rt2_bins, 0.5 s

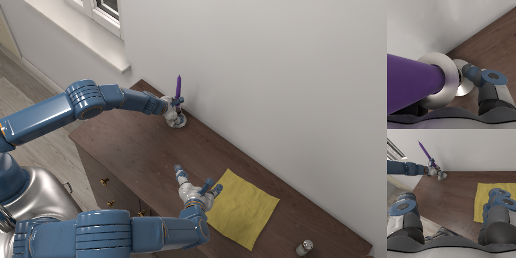R 480 -282 292, 68 59 -45, 44 -81 -39, 115, tips 0 -72 116, 15 70 117, -15 70 117. L 726 82 68, 68 -8 -73, -33 -92 -22, 32, tips 0 28 115, 15 -25 117, -15 -28 118. Camera 85 -583 1286, 43 38 -82, 74 -67 8

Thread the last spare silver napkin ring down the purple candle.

0 128 128 128 128 128 128 0 128 128 128 128 128 128 128 128 128 128 128 128 128 128 128 182 128 131 129 128 127 128 127 123 129
